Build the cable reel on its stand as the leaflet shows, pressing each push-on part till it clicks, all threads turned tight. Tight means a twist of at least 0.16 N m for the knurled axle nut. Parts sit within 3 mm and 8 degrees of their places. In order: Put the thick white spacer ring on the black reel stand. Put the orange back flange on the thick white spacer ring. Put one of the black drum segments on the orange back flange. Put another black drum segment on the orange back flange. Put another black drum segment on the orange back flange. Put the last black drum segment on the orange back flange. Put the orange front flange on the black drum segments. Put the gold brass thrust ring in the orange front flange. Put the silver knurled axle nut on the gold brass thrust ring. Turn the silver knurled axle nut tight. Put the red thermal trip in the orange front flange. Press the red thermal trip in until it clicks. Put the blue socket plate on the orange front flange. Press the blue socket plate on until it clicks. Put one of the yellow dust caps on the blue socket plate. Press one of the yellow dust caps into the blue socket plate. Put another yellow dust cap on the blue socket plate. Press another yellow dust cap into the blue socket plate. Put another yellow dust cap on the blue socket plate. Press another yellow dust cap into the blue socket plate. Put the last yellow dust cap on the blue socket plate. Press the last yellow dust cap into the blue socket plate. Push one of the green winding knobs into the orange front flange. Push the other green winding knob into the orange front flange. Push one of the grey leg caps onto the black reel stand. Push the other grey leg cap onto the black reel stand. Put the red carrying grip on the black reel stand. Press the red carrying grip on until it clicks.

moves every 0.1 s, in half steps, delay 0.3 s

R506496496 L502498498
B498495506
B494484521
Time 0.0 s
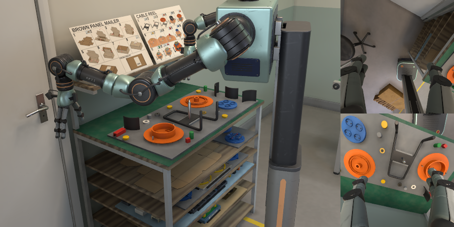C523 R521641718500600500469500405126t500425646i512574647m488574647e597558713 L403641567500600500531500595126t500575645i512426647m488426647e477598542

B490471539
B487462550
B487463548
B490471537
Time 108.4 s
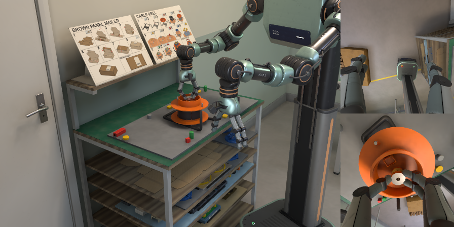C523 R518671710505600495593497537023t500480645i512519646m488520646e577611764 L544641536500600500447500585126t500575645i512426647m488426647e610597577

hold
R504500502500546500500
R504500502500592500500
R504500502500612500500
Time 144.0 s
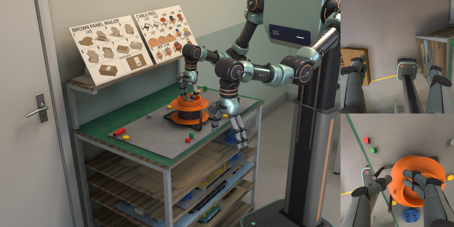C523 R517664685492600498432496573021t500481643i512519645m488519645e582629733 L544641536500600500447500585126t500575645i512426647m488426647e610597577

R495548422492396506500
R495546424492398506500
R497548422490396504500
R497546426490400502500
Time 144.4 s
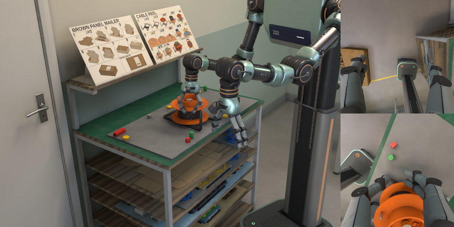C523 R517674668493599488401493508027t500477645i512521646m488522646e587633717 L544641536500600500447500585126t500575645i512426647m488426647e611598577

R497534442492420500500
R498518468496454500500
hold
hold
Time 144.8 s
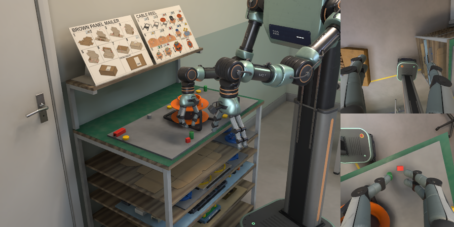C523 R516684652503598480420490440028t500477645i512522647m488522646e583631705 L544641536500600500447500585126t500575645i512426647m488426647e611598577

hold
hold
R502498500
hold
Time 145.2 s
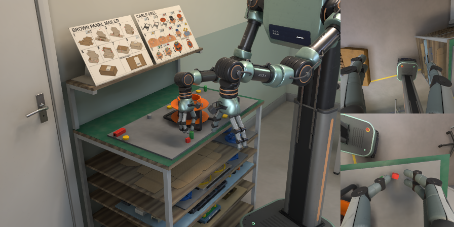C523 R515687647507598479434489426028t500477645i512522647m488522646e580630701 L544641536500600500447500585126t500575645i512426647m488426647e611598577

hold
R502524502
R502550502498502502500
R502554502
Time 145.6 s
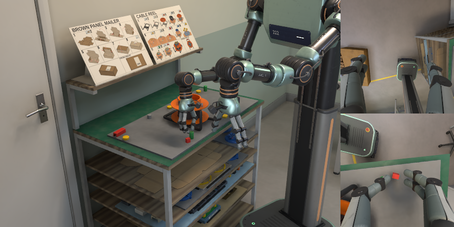C523 R515687647507597479434489426028t500477645i512522647m488522646e580630701 L544641536500600500447500585126t500575645i512426647m488426647e611598577

R502538500
R502520500500500500500
hold
hold
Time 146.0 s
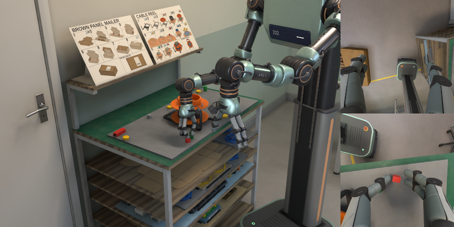C523 R515695648506597478433488427028t500477645i512522647m488522646e580630701 L544641536500600500447500585126t500575645i512426647m488426647e611598577

Rt500504500i500496500m500496500
R502498502t500508500i500492500m500493500
Rt500504499i500497499m500498499
Rt500502500i500497500m500498500
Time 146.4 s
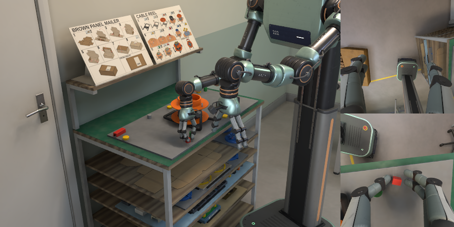C523 R515698647507597478433488426028t500477645i512522647m488522646e580630701 L544641536500600500447500585126t500575645i512426647m488426647e611598577

Rt500504500i500495500m500496500
Ri500496501m500497501
Rt500504500i500496500m500496500
Rt500503499i500498499m500497499
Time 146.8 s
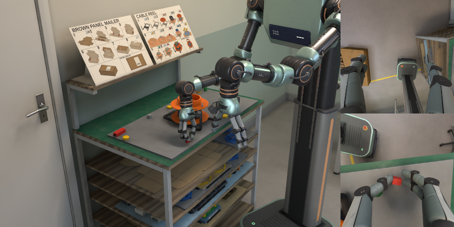C523 R515698647507597478433488426018t500482645i512517646m488518646e580630701 L544641536500600500447500585126t500575645i512426647m488426647e611598577

Rt500507496i500495497m500493497
Rt500512494i500493496m500490495
Rt500510495m500490496
Rt500509497i500495499m500487496
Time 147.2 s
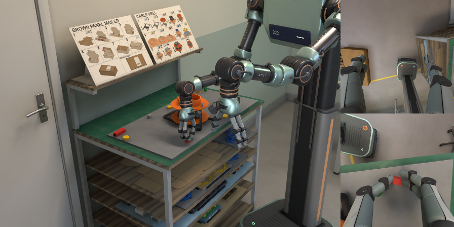C523 R515698647506597478433488427012t500485646i512512646m488517647e580630701 L544641536500600500447500585126t500575645i512426647m488426647e611598577

hold
Ri500499500m500486495
Ri500499500m500485495
hold
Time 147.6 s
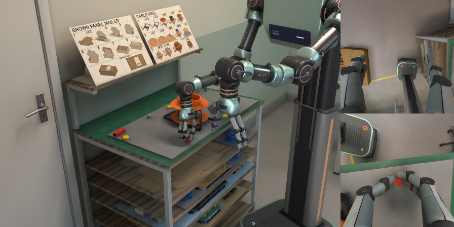C523 R515698647506597478433488427006t500488644i512505643m488518647e580630701 L544641536500600500447500585126t500575645i512426647m488426647e611598577

hold
hold
R502500502
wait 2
R502488500
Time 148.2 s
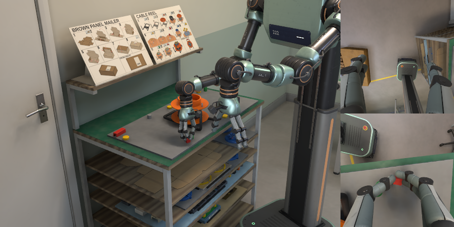C523 R515698647506597478433488427006t500488644i512504643m488517647e580630701 L544641536500600500447500585126t500575645i512426647m488426647e611598577

R506478494
R518472476
R535472456
R541474447
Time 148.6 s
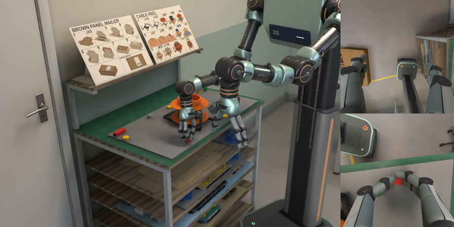C523 R515697648507597478433488426006t500488644i512504643m488517647e580630701 L544641536500600500447500585126t500575645i512426647m488426647e611598577

R541476447t500509497i500499500m500484494
R524486466
hold
hold
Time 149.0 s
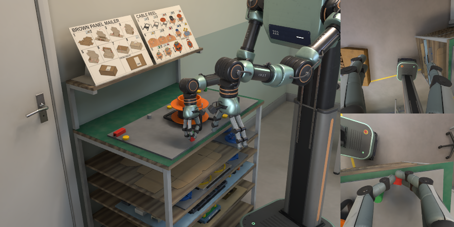C523 R521692640507597478433488427006t500488644i512504643m488517647e585630696 L544641536500600500447500585126t500575645i512426647m488426647e611598577

R500498504
B499500500
B492497500
B479491500
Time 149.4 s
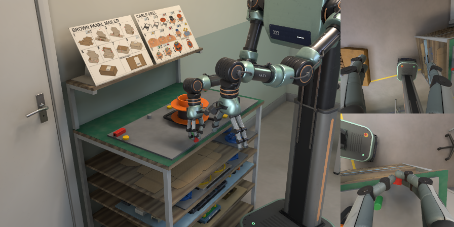C523 R524690635506597478433488426005t500488645i512503643m488517647e587630692 L544641536500600500447500585126t500575645i512426647m488426647e611598577

B464485500
B453481500
B447479500
B448480499
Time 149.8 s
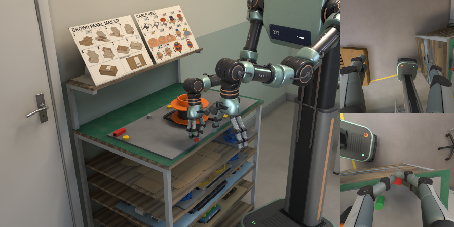C523 R526691637507598479433489426005t500488645i512503643m488517647e589630695 L545642538501600501447500585126t500575645i512426647m488426647e613598581

B454482499
B467487500
B482493500
hold
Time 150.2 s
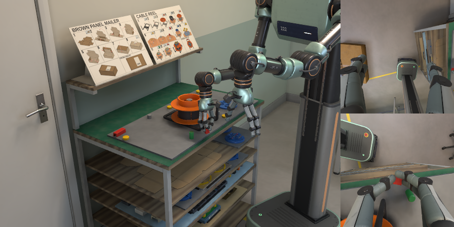C523 R541690658506597478433488427005t500488645i512503643m488517647e603630714 L560640558500600500447500585126t500575645i512426647m488426647e626598599

hold
hold
hold
hold
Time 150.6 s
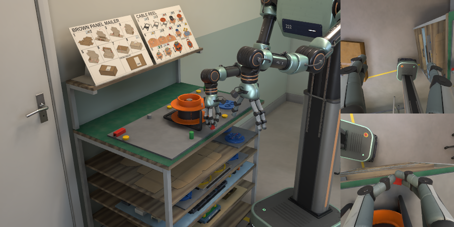C523 R546690666506597478433488427005t500488645i512503643m488517647e608630721 L566640566500600500448500585126t500575645i512426647m488426647e632597606

hold
hold
Rt500508497m500483493
hold
